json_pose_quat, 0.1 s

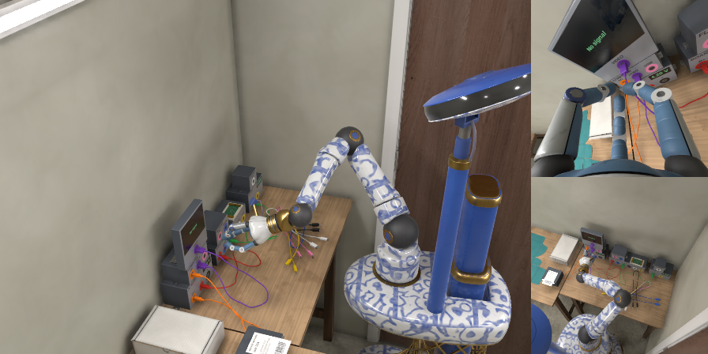R 597 144 1078, 91 13 -39, -34 -31 -89, 12, tips 0 -15 145, 13 7 145, -12 7 145. Base. Camera 140 1453 2189, 20 -82 -54, -98 -21 -4
{"arm": {"position": [0.597, 0.144, 1.078], "rotation": [0.367, -0.696, 0.459, -0.413], "gripper": 0.012, "thumb": [0.000, -0.015, 0.145], "index": [0.013, 0.007, 0.145], "middle": [-0.012, 0.007, 0.145]}, "base": [0.000, 0.000, 0.000]}

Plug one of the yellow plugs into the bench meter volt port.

{"arm": {"position": [0.570, 0.134, 1.061], "rotation": [0.336, -0.764, 0.356, -0.420], "gripper": 0.004, "thumb": [0.000, -0.017, 0.146], "index": [0.015, 0.008, 0.146], "middle": [-0.014, 0.009, 0.146]}}
